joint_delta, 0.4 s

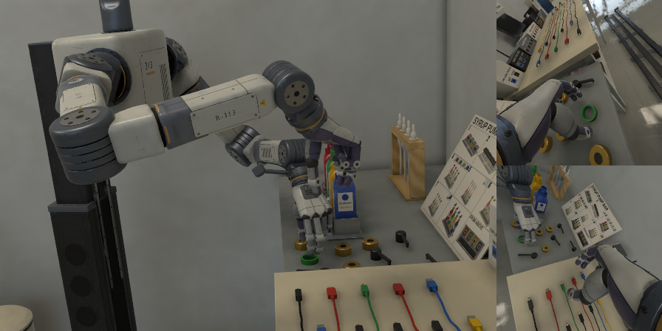R joints 65 63 -59 98 94 -65 -23, 560 -280 271, 0 1 -100, 61 79 1, 53, tips 15 13 124, 24 81 126, 7 81 125, -10 40 66, -21 39 59. L joints 32 19 -55 98 42 -64 -9, 473 -33 47, 0 0 -100, -45 90 0, 66, tips 15 -6 124, 24 -87 126, 7 -87 125, -10 -40 66, -21 -40 59. Torso joints 734. Base. Camera 667 -1284 587, -24 94 -26, 97 23 -9

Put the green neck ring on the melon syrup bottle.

R500500500501500500500500t500500500i500500499m500500500r500500499l500500500 L489492491454501540470466t500482500i500519499m500519500r500500500l500500500
